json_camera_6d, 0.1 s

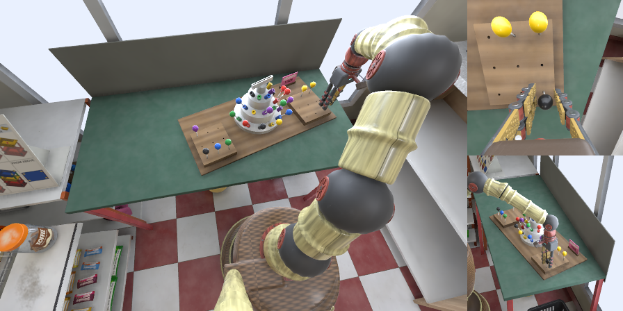R 433 -243 857, 0 46 89, 91 -37 19, 34. Camera 722, 0 -47 -88
{"arm": {"position": [0.433, -0.243, 0.857], "rotation": [-0.416, -0.806, 0.420, 0.909, -0.371, 0.189], "gripper": 0.034}}

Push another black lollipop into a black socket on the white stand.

{"arm": {"position": [0.433, -0.243, 0.857], "rotation": [-0.416, -0.807, 0.419, 0.909, -0.372, 0.188], "gripper": 0.013}}
